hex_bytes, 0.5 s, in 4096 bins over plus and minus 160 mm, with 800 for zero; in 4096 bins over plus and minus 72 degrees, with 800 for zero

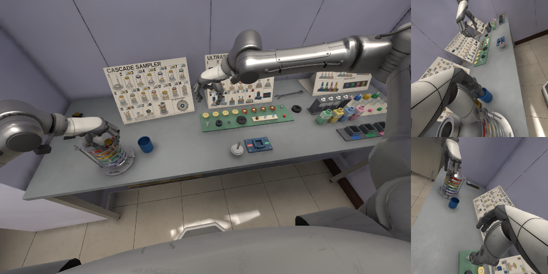R 13 410 481, 0 100 0, -93 0 36, 57, tips 13 14 134, 25 88 136, 7 88 135, -11 44 71. L -358 475 311, 0 100 0, -74 0 -67, 30, tips 15 -28 134, 25 -73 135, 7 -76 136, -11 -43 71. Base. Camera 1483, 0 81 59, 100 0 0

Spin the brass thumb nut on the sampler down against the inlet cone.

7F88078068008008007298008008008008008008008008008008008006BC7F5804800800800B808008047FF80080080080280D8028008008007FC800802
